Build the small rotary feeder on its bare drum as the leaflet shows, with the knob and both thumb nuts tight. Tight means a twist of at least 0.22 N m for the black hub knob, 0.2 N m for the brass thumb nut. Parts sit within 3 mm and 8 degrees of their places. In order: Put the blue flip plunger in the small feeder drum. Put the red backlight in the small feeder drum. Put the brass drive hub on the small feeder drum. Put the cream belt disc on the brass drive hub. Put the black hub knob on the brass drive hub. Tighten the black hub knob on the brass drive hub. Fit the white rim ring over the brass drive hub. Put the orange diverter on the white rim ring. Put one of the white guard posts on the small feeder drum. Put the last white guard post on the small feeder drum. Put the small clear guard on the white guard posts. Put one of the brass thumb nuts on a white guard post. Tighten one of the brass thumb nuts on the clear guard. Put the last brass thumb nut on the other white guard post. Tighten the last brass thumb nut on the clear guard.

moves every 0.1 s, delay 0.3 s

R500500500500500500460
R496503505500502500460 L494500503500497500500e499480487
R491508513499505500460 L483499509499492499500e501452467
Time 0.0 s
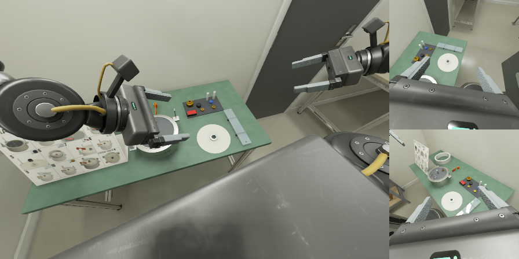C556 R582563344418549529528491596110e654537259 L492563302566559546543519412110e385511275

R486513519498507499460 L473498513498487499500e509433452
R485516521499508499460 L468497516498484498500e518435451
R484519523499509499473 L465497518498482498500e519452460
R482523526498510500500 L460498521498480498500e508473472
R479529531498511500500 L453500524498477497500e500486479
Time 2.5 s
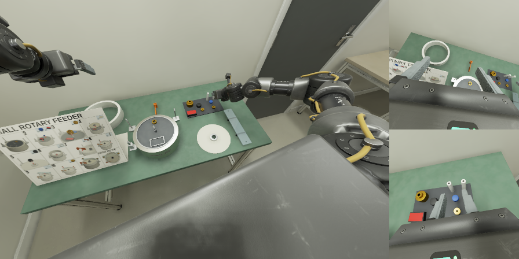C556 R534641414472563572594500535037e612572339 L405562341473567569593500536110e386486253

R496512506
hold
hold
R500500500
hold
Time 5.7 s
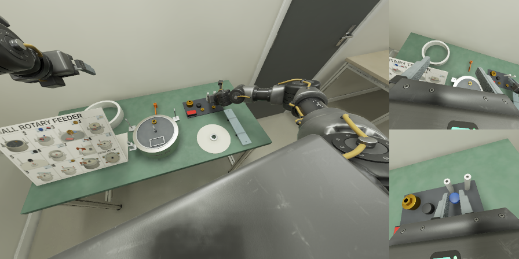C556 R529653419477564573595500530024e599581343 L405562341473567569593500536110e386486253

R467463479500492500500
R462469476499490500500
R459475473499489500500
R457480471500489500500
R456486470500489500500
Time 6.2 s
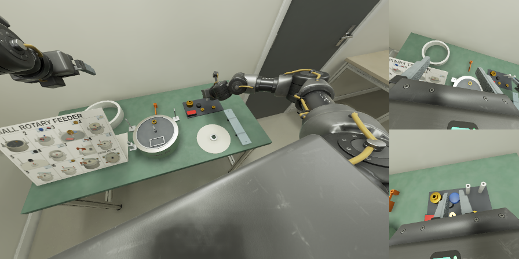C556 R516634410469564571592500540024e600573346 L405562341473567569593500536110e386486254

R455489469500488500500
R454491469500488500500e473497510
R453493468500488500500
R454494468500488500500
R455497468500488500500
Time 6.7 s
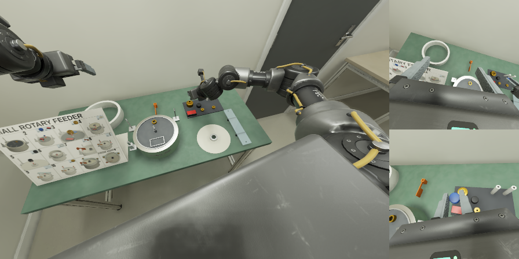C556 R494625395456564563582500558024e590571350 L405562341473567569593500536110e386486254

R455498469500488500500
R457502470500488500500
R460504472499489500500
R467507476499491500500
R474509481500493501500
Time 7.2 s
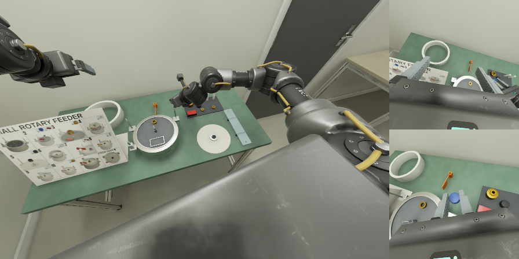C556 R470622378443564552567499574024e573572354 L405562341473567569593500536110e386486254

R481511486500495501500e487506499
R484512488500496500500e487506499
R485511489500496500500
R485513489500496500500
R486514490500496500500
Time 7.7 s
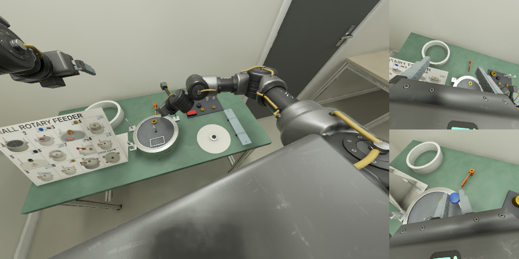C556 R454627366436564542555500583024e561576354 L405562341473567569593500536110e387486254

R488516491500496500500
R489515491500497501500
R491512493500498501500
R495507496
hold
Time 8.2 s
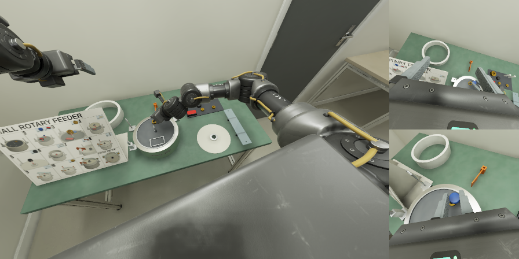C556 R446634361433565537549500587024e555581352 L405561341473567569593500536110e387486254

hold
hold
R501502499
R501504499 L500500500
R501506499501500500500
R501506500
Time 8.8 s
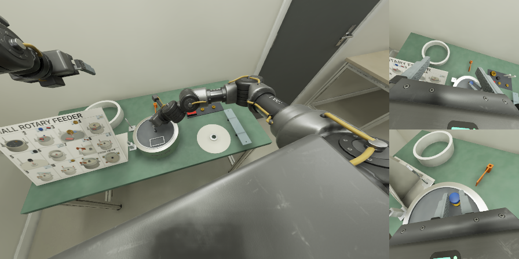C556 R444637359432564536547500588024e554583351 L405561341473567569593500536110e386486254

R501507500
R500506500
hold
hold
R500501500500500499513
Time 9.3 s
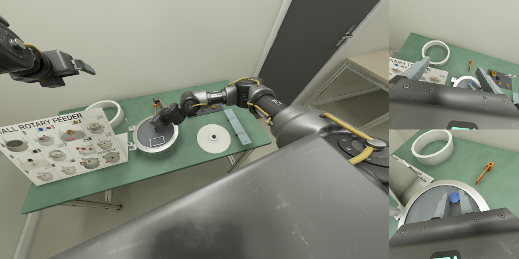C556 R444640359432564537547500588024e554585350 L405562341473567569593500536110e386486254

hold
hold
hold
R500498500
R500487500
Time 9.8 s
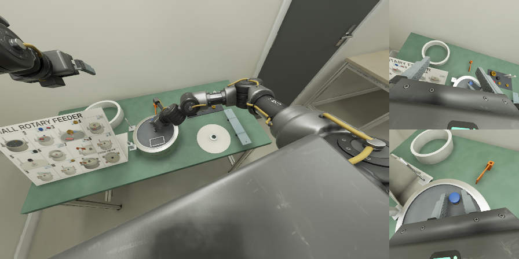C556 R444641359433564537547499588037e554585350 L405562341473567569593500536110e386486254

R501475501500499500500
R504465506499497500500
R510463514499494498500
R519475528499489497500
R526492539499485495510
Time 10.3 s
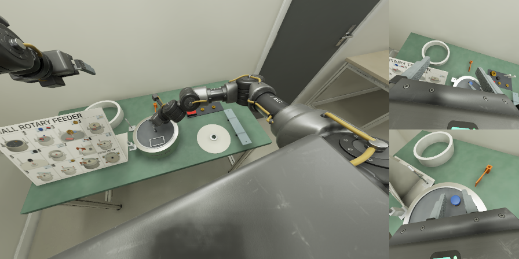C556 R445634359432564536546499589037e554583351 L405562341473567569593500536110e386486254

R532502544499482495500
R535504541499482495500
R541508534499482495500
R546511525500482495500
R550515517500483495500
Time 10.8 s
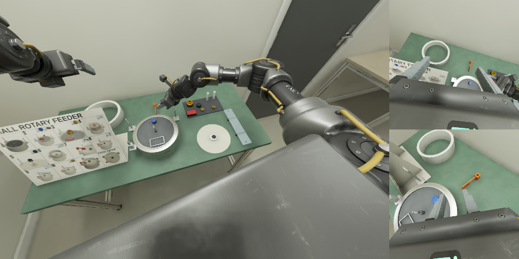C556 R456626377430570518524498597046e564570355 L405561341473567569593500536110e386486253

R552520510499484495500
R548526507499484495500
R544531507499485495500
R532535508499488496500
R521536509500491497500
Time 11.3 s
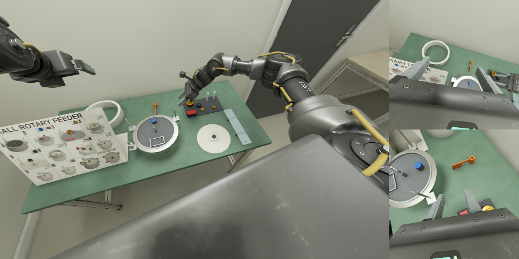C556 R481634387435576496493498600047e575565355 L405561341473567569593500536110e386486254

R512531507
R508522506
R505511503500500500500
hold
hold
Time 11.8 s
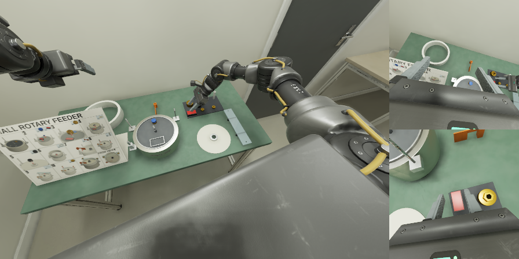C556 R495651391440579485476500597047e572569355 L405562341473567569593500536110e387486253

hold
R499507500
R499514500
R500518499
R500517499500499500500
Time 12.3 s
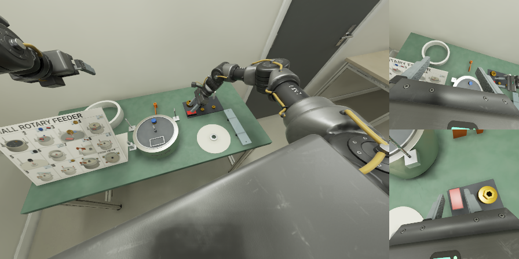C556 R495653392440579485476499597047e571570355 L405562341473567569593500536110e386486254

R499515500
R499512500
R500507500
hold
hold
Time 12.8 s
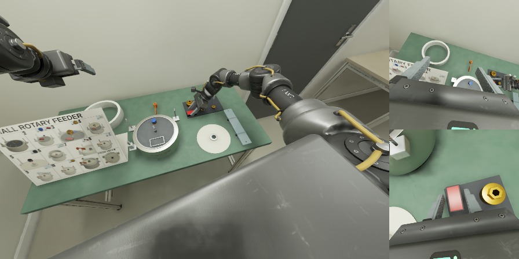C556 R495662392440579485475500597047e566575354 L405561341473567569593500536110e386486254

R500500499500500500460
R500500500500500500460
R500500500500500500460
R500500500500500500460
hold
hold
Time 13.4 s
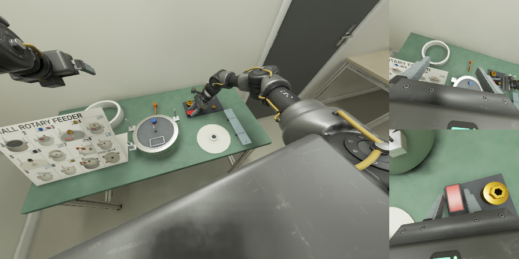C556 R495663392440579485475500597040e566576353 L405561341473567569593500536110e386486254

R500498500
R500491500
R500483500
R500481500
R501484499
R500490499
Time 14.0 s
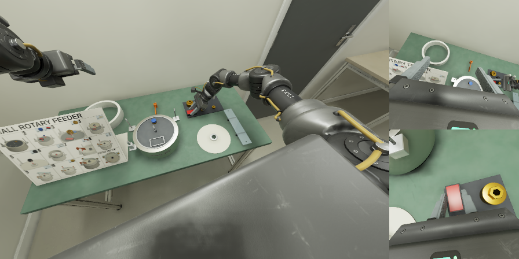C556 R495661392440579485475500597035e566575353 L405562341473567569593500536110e386486253

R500496500
hold
hold
R500489500
R500475500
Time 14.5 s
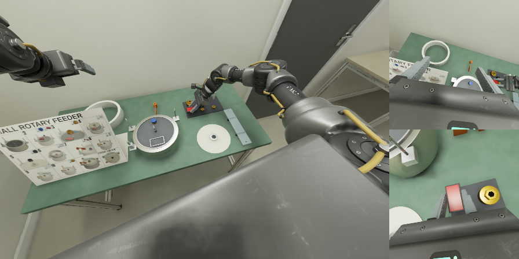C556 R495655392440579485475500597035e569571354 L405562341473567569593500536110e386486254

R500461499
R499454495
R496454484
R492460471
R490475460499499500500
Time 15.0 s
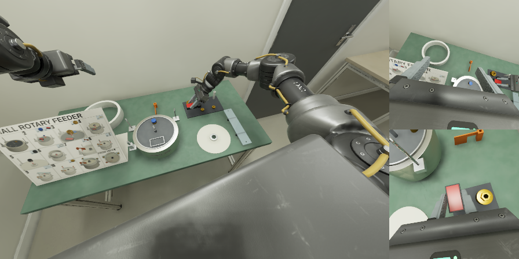C556 R495644392440579485475499597035e573566355 L405562341473567569593500536110e386486253

R488487452
R486496448499499500500e512501497
R485499448500499500500
R483499449500498500500
R479500450
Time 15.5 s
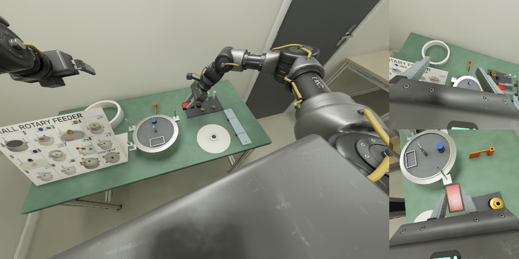C556 R490629373441579485475500597035e584559354 L405561341473567569593500536110e386486254

R472499455
R465500460
R459501467500499500500
R457501473
R462503479500499500500
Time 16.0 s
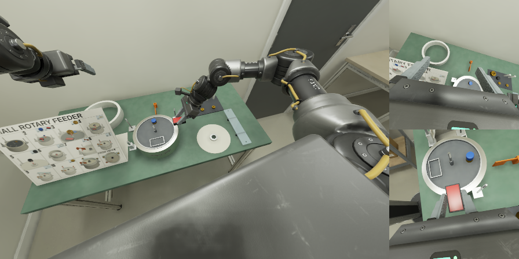C556 R479629348441579484473500596035e582562354 L405562341473567569593500536110e386486254

R471507482
R479509484
R485510486
R487511486500499501500e485508498
R489513486e487507498
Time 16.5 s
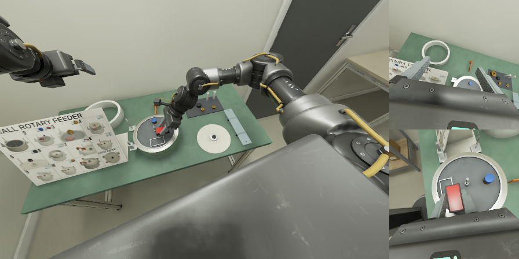C556 R460632335441579483472500596035e562566356 L405562341473567569593500536110e387486254

R491514488e490508498
R493512490e491510497
R497507494
hold
hold
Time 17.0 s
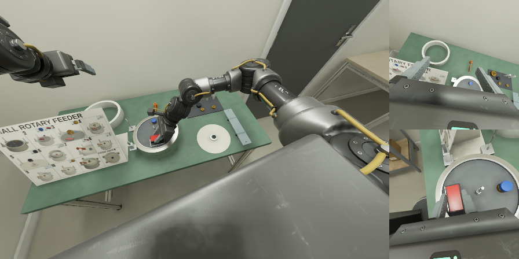C556 R454638328441579482471500596035e554570355 L405562341473567569593500536110e387486254

R500499500
hold
hold
hold
R500499500
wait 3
R500502499
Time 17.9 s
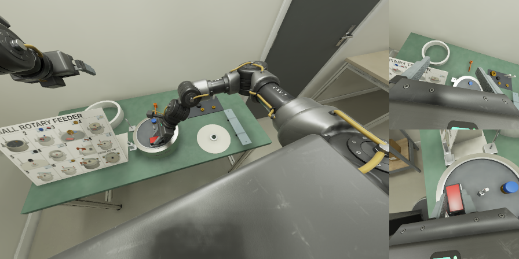C556 R453639327441579482471500596035e553572354 L405562341473567569593500536110e386486254

R500504499
R500505500
R500505500
R500505500
R500504500
R500502500
